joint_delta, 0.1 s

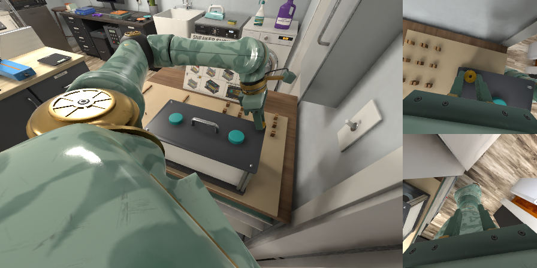R joints 120 37 -82 136 157 -111 146, 262 -122 1187, 0 0 -100, -17 -99 0, 38. L joints 86 70 -81 119 114 -82 16, 444 258 1058, 22 -33 -92, -83 -56 0, 26. Torso joints 378. Base. Head 57 49. Camera 94 65 1412, 35 55 -76, 84 -54 0

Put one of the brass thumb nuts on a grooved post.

L500500500500499500500520 B500500500 E499500
